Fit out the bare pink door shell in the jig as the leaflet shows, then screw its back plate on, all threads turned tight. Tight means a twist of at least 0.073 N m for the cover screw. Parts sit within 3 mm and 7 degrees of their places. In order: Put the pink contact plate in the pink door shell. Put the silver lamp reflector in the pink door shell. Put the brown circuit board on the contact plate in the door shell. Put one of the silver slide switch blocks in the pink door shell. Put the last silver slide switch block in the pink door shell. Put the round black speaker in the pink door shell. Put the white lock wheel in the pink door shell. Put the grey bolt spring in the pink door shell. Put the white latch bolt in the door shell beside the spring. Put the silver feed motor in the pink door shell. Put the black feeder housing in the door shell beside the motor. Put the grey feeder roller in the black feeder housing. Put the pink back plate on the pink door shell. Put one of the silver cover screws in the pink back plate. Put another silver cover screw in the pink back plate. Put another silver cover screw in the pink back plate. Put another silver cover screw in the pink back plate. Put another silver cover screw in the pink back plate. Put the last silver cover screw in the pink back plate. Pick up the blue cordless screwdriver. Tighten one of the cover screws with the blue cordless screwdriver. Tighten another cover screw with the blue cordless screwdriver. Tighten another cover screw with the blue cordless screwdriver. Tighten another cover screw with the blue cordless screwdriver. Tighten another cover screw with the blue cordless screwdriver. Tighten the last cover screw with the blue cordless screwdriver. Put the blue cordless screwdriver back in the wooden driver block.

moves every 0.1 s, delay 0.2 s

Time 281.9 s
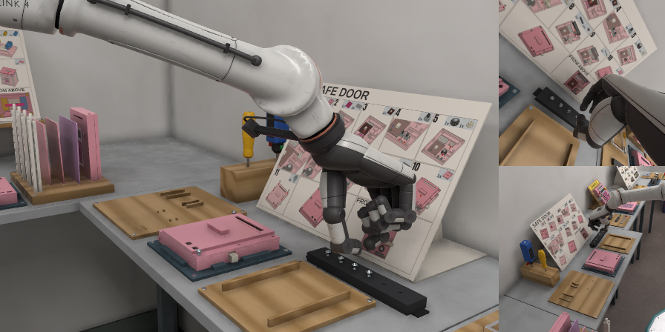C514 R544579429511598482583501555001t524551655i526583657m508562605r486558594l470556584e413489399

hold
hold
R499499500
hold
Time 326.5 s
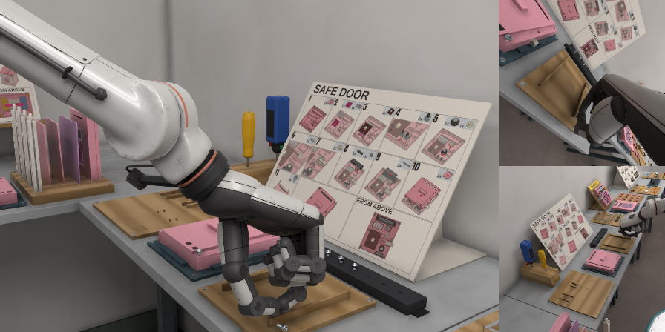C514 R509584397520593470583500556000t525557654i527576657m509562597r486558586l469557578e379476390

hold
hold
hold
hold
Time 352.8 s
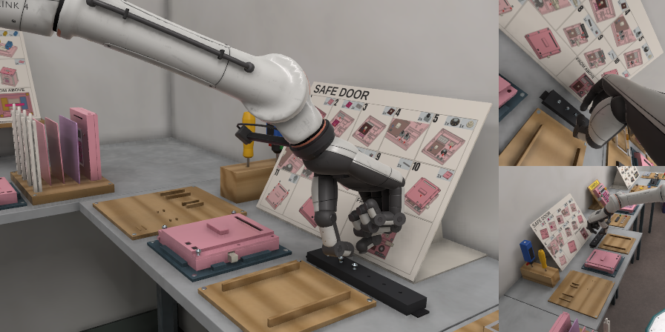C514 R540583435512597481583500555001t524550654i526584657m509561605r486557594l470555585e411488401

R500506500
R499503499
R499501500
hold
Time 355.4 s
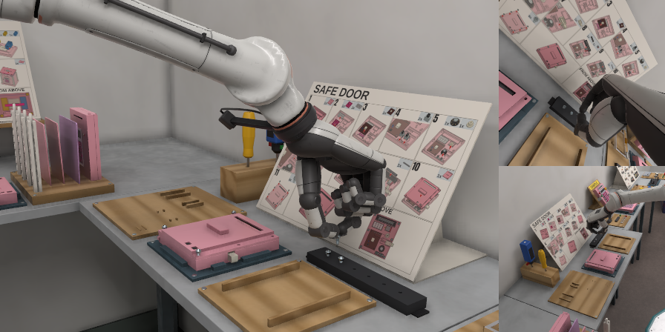C514 R527576445514597482579499561000t524554654i526577657m509562600r486558589l470556581e402484401

R456502533500493501500
R464505526500495501500
R477506517500496501500
R488505509
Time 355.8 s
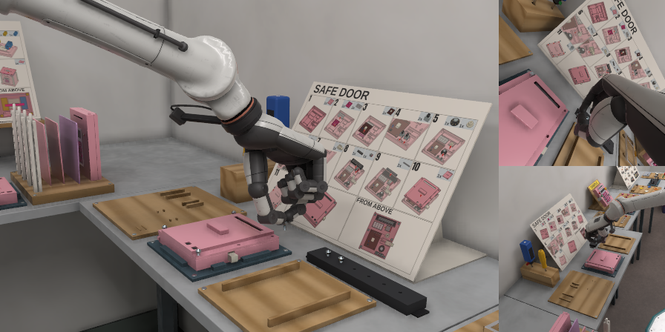C514 R510577458516597483573500568000t524554654i526577657m509562600r486558589l470556581e392480402

R495503503
R499501500501500501500
R499500500
hold
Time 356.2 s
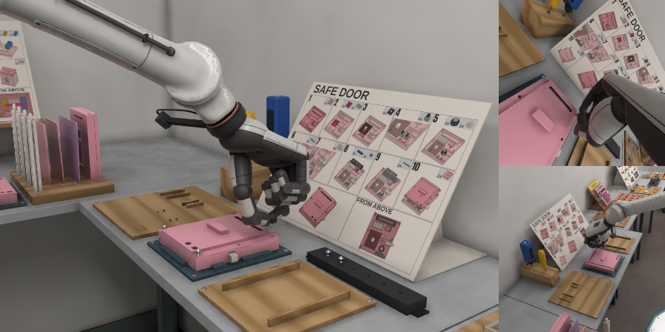C514 R509579460516597483572500569000t524554654i526577657m509562600r486558589l470556581e391479402

hold
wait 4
R500500500
R502501500
R503502499
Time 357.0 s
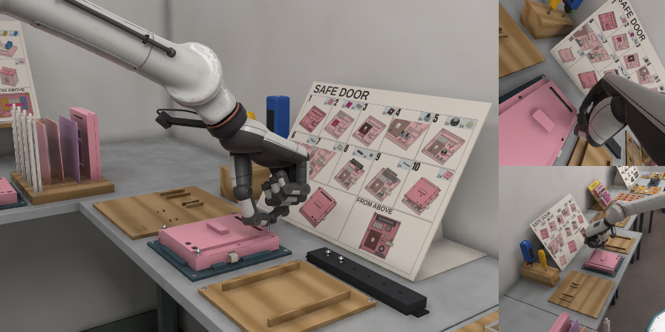C514 R509579460515597484572500569000t524554654i526577657m509562600r486558589l470556581e391480402

R503502499
R502502500
R501502500
R499502500
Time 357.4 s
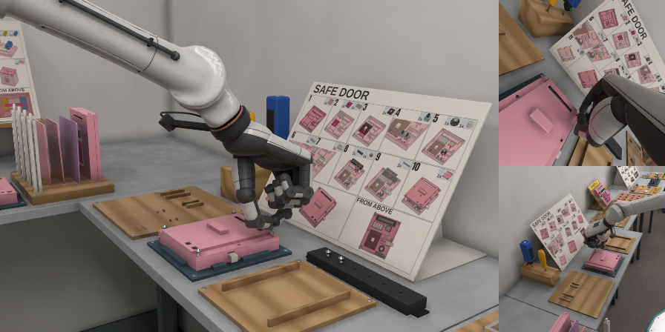C514 R510580460515597484572500569000t524554654i526577657m509562600r486558589l470556581e392480402

R499502500
R499502500
hold
R499501499
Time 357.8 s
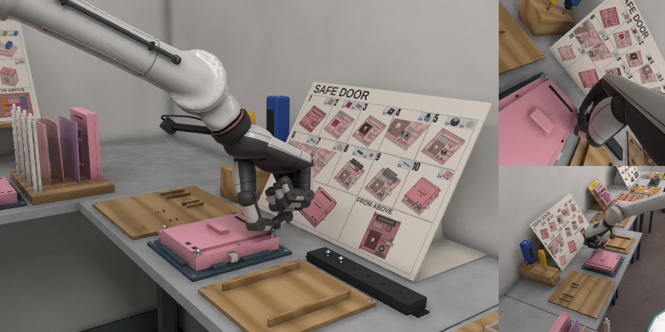C514 R510582460515597484572500569000t524554654i526577657m509562600r486558589l470556581e393480403

R499502499
R499503500
hold
R499499500
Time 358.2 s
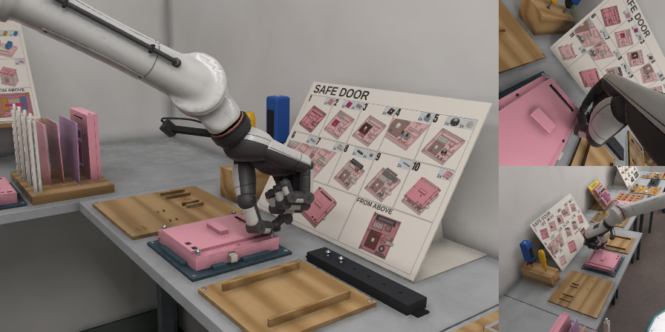C514 R510582460515597484572500569000t524554655i526577657m509562600r486558589l470556581e393480403

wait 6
Rt500501500i500499500
Rt500499500i500501500
Rt500498500i500502500
Rt500497500i500503500
Rt500497500i499505500m500500502r500500502l500500502
Rm500500503r500500503
Rm500500503r500500503l500500502
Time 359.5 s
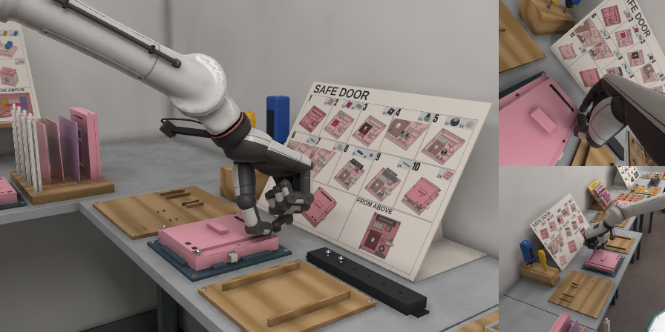C514 R510582460515597484572500569000t524552655i526581657m509562600r486558590l470556581e393480403

Rm500500503r500500502l501499502
Rm500500503r500500502
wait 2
R500496500
R502492498
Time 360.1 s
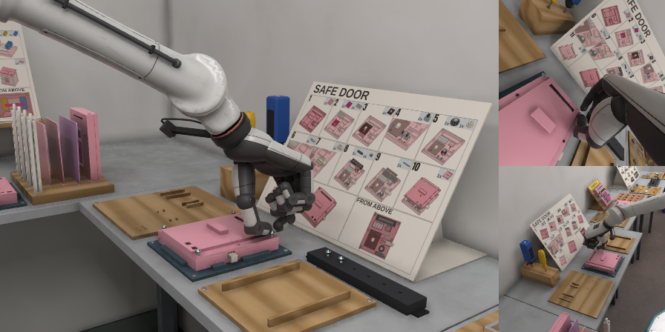C514 R510582460515597484572500569000t524551655i525583657m509561605r486557594l470555584e393480403

R509489493500502500500
R518489486500504500500
R531493477500506500500
R541497470500508500500
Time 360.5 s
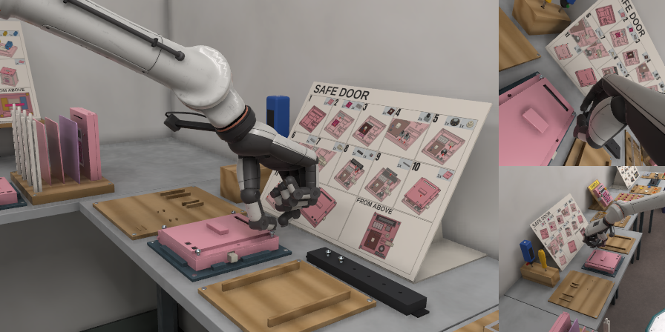C514 R514579456515597483575500567000t524551655i525583657m509561605r486557594l470555584e394481402

R543500469500508499500
R538501472500507499500
R526502480500505499500
R515502488499503499500
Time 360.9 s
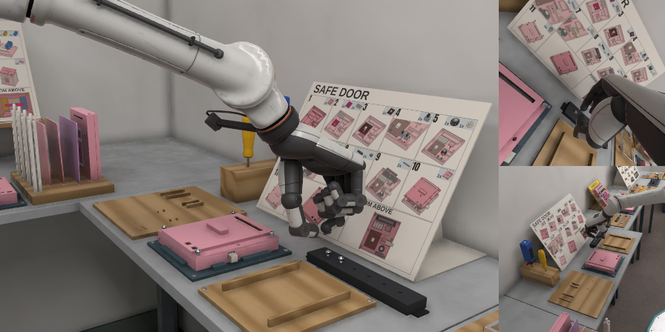C514 R532578444512598482582501558000t524551655i525583657m509561605r486557594l470555584e405485402

R505500496
R501499499
hold
R499499500500500499500
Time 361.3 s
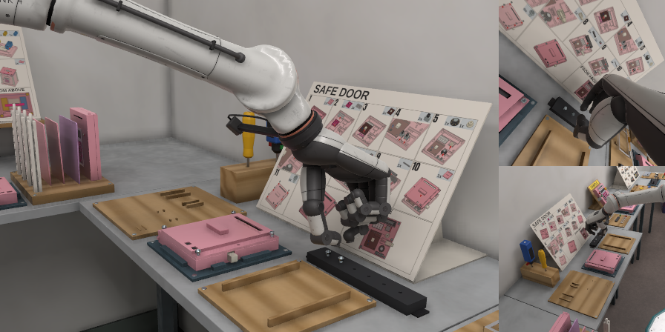C514 R536579440512597481583501556000t524551655i525583657m509561605r486557594l470555584e408487402

hold
hold
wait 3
R499501501
R499504502
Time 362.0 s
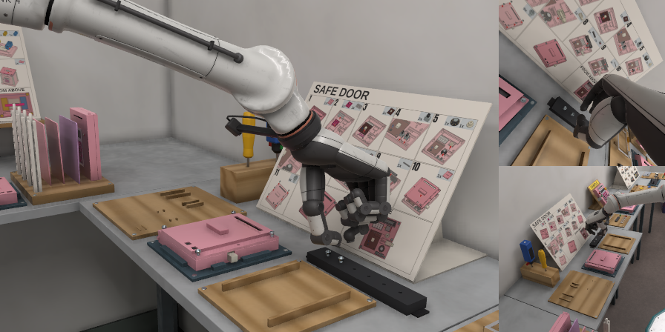C514 R536579440513597481583500556000t524551655i525583657m509561605r486557594l470555584e408487402

R499508502
R499510502
R499510502
R499509501
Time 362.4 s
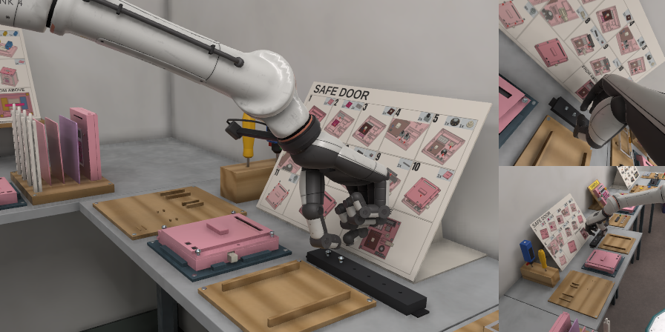C514 R536582441512597481583500556000t524551655i525583657m509561605r486557594l470555584e409487403

R499507500
hold
R500501500
hold
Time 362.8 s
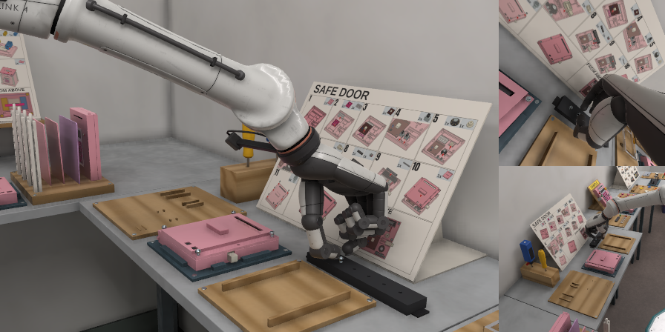C514 R536586441513597481583500556000t524551655i525583657m509561605r486557594l470555584e410488403

R499499500
hold
hold
hold
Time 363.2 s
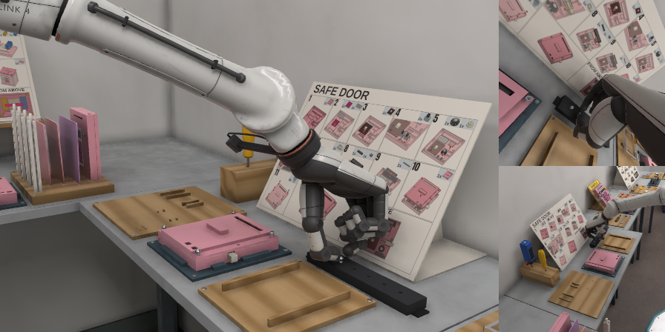C514 R536586441513597481583500556000t524551655i525583657m509561605r486557594l470555584e410488403

Rt501505500i501495500
R499500500
Rt500504500i500494500
Rt500503500i500494500
Rt500499500i500499499
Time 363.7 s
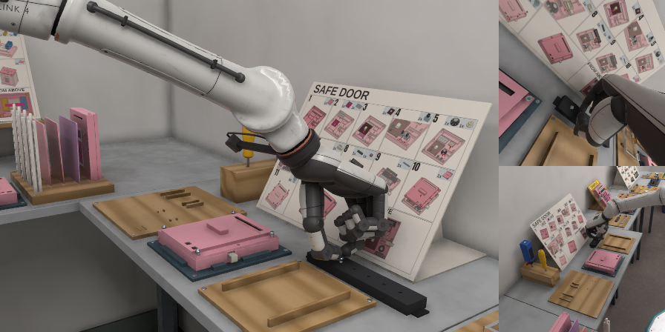C514 R536586442513597481583500556000t524555655i526578657m509561605r486557594l470555584e410488403

Rt500500499i500499498m500500498r500500498l500500499
Rm500500497r500500497l500501498
Rt500503499i500498500m500500496r500500496l500501497
hold
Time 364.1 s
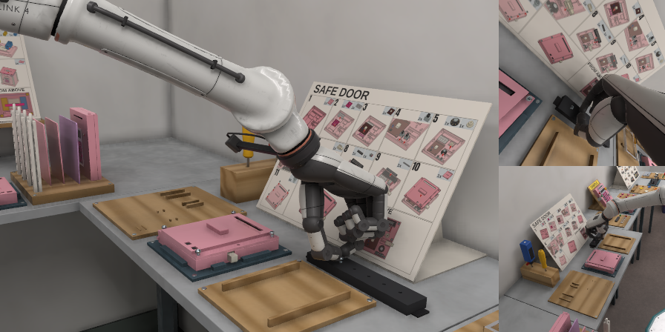C514 R536586442513597481583500556000t524554655i526577656m509562603r486557592l469556583e410488403

R500497499m500500498l501500498
R499495499
R499492500t501502499r500501499
R499489500
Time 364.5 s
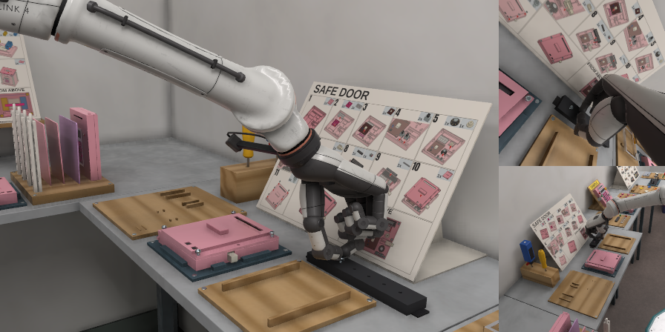C514 R536585441513597481583500556000t524555655i526578658m509562600r486557589l470556580e410488403

R500485500
R496484501
R490483502
R480486504
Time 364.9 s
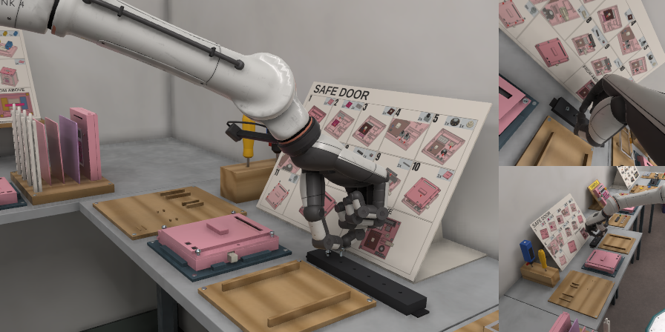C514 R535579442513597481583500556000t524555655i526577658m509562600r486558589l470556580e408487402

R468491506
R456495508
R447498510
R444501510
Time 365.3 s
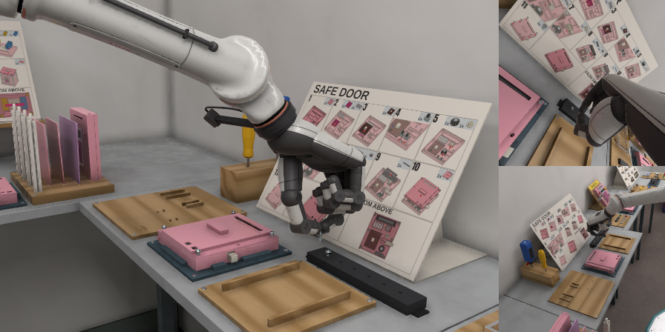C514 R523576444513597481583499556000t524555655i526577658m509562600r486558589l470556580e397481401

R446502510
R453503509
R467505506
R479506504
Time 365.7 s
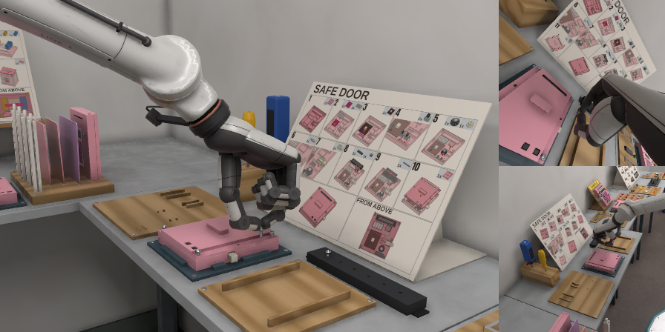C514 R498577449514597482583498556000t525555655i526577658m509562600r486558589l470556580e379476396

R490505502
R497503501
hold
R499500500500500501500
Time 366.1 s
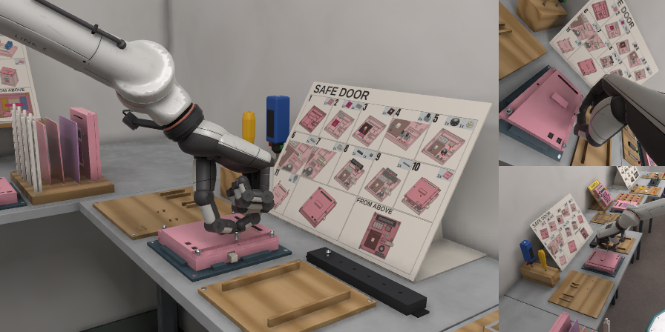C514 R495579450513597481583499556000t525555655i526577658m509562600r486558589l470556580e377476395

hold
hold
R500499500
hold
hold
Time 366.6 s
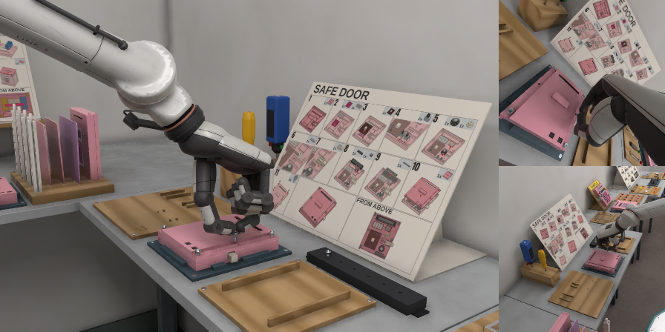C514 R495579450512597481583500556000t525555655i526577658m509562600r486558589l470556580e377476395

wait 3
R500500500
R501501501
R502502501
R502503501
R501503500
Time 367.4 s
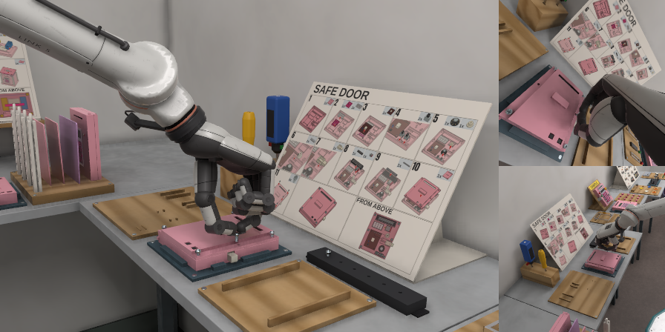C514 R495580450512597481583500556000t525555655i526577658m509562600r486558589l470556580e378476396

R500502500
R500502500
R499502500
R499503500
